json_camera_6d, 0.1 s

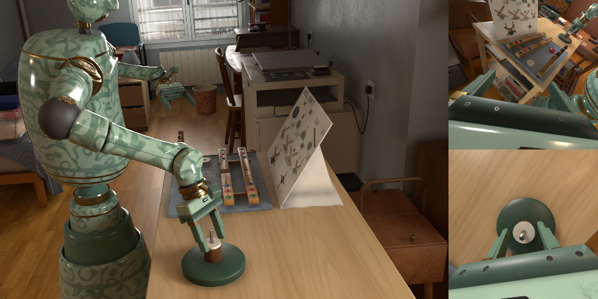R -29 221 1126, 32 93 18, -59 34 -73, 58. L -176 -181 1901, 54 68 -50, -78 18 -60, 110. Base. Camera 1486, -6 -92 -38
{"right": {"position": [-0.029, 0.221, 1.126], "rotation": [0.743, -0.130, -0.656, -0.587, 0.343, -0.733], "gripper": 0.058}, "left": {"position": [-0.176, -0.181, 1.901], "rotation": [0.314, -0.713, -0.626, -0.780, 0.181, -0.598], "gripper": 0.110}, "base": [0.000, 0.000, 0.000]}

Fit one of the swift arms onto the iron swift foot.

{"right": {"position": [-0.029, 0.217, 1.124], "rotation": [0.743, -0.131, -0.656, -0.587, 0.343, -0.733], "gripper": 0.058}, "left": {"position": [-0.176, -0.180, 1.901], "rotation": [0.314, -0.713, -0.626, -0.780, 0.182, -0.598], "gripper": 0.110}, "base": [0.000, 0.000, 0.000]}
